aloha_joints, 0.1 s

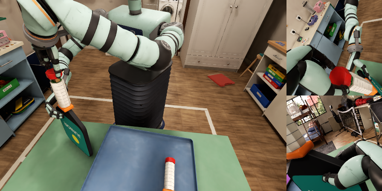R joints 57 32 -50 93 -159 30 -83, 588 67 186, 5 94 -34, 100 -5 0, 8, tips 14 28 104, 18 48 105, 5 49 105. L joints 95 41 -38 62 143 -120 -5, 587 103 375, 0 3 -100, 4 100 3, 21, tips 12 -16 104, 12 -60 105, 5 -37 53. Torso joints 191. Base. Camera 756 525 599, -66 -43 -62, -57 82 5
[1.662, 0.717, -0.664, 1.077, 2.497, -2.098, -0.094, 0.26, 0.012, -0.016, 0.104, 0.012, -0.060, 0.105, 0.005, -0.037, 0.053, 0.998, 0.556, -0.874, 1.630, -2.773, 0.518, -1.441, 0.10, 0.014, 0.028, 0.104, 0.018, 0.048, 0.105, 0.005, 0.049, 0.105, 0.191, 0.000, 0.000, 0.000]

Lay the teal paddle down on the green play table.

[1.650, 0.718, -0.662, 1.087, 2.488, -2.089, -0.099, 0.07, 0.014, -0.035, 0.100, 0.015, -0.041, 0.099, 0.005, -0.037, 0.054, 0.998, 0.556, -0.876, 1.627, -2.771, 0.517, -1.441, 0.00, 0.017, 0.060, 0.088, 0.016, 0.026, 0.094, 0.004, 0.038, 0.099, 0.191, 0.000, 0.000, 0.000]
